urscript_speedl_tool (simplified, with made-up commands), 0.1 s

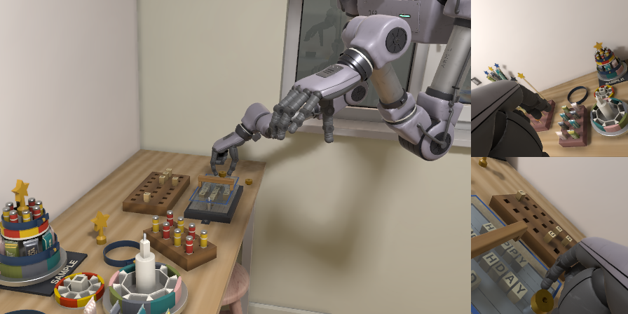R -18 548 1414, -4 100 0, -100 -4 -6, 17, tips 15 24 124, 22 69 126, 5 43 74, -11 40 66, -27 37 59. L 133 225 793, -16 99 -6, 93 17 34, 96, tips 15 12 123, 26 -105 124, 5 -106 125, -16 -106 122, -40 -102 103. Base. Camera 620, 2 33 94, 100 -5 0

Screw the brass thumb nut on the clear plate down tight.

right: speedl(in_tool([0.001, 0.005, 0.003, 0.02, 0.04, -1.69]), a=5)
right: rq_move(210)
right: set_thumb([0.000, 0.000, 0.000])
right: set_index([0.000, 0.000, 0.000])
right: set_middle([0.000, 0.000, 0.000])
right: set_ring([0.000, 0.000, 0.000])
right: set_little([0.000, 0.000, 0.000])
left: speedl(in_tool([0.000, 0.000, 0.000, 0.00, 0.00, 0.00]), a=5)
left: rq_move(0)
left: set_thumb([0.000, 0.000, 0.000])
left: set_index([0.000, 0.000, 0.000])
left: set_middle([0.000, 0.000, 0.000])
left: set_ring([0.000, 0.000, 0.000])
left: set_little([0.000, 0.000, 0.000])
set_base([0.000, 0.000, 0.00])
